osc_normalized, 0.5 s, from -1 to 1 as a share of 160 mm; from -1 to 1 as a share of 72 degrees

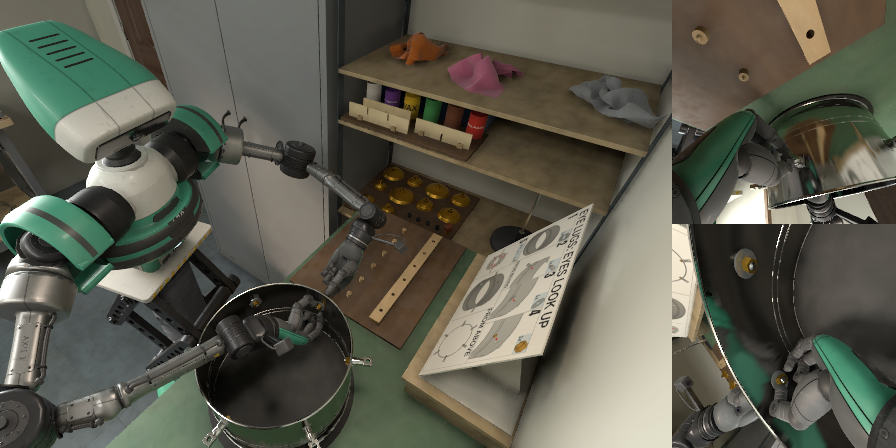R 470 -30 112, 23 97 -1, 38 -10 -92, 10, tips 18 29 107, 18 65 108, 7 43 74, -10 40 65, -21 39 59. L 481 11 114, -24 -97 0, 17 -4 98, 0, tips 15 -38 124, 17 -53 125, 6 -45 63, -10 -43 56, -22 -42 51. Base. Camera 671 -489 833, -24 69 -68, 94 33 0

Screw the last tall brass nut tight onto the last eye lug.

[-0.003, 0.005, 0.000, -0.020, -0.097, -0.001, 0.79, 0.000, 0.000, 0.000, 0.000, 0.000, 0.000, 0.000, 0.000, 0.000, 0.000, 0.000, 0.009, 0.000, 0.000, 0.000, -0.003, -0.002, 0.005, 0.031, 0.111, 0.003, 1.00, 0.000, 0.000, 0.000, 0.000, 0.000, 0.000, 0.000, 0.000, 0.000, 0.000, 0.000, 0.000, 0.000, 0.000, 0.000, 0.000, 0.000, 0.000]
